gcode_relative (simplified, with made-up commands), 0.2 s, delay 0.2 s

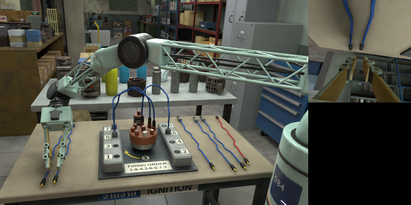R 903 -309 73, -3 82 -57, -100 -3 0, 24. Base. Camera 675 586 655, -17 -92 -35, -99 17 3

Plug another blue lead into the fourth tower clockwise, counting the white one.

G91 G1 X-1.4 Y-4.0 Z-15.5 A-0.5 B0.1 C-1.8 S24.5
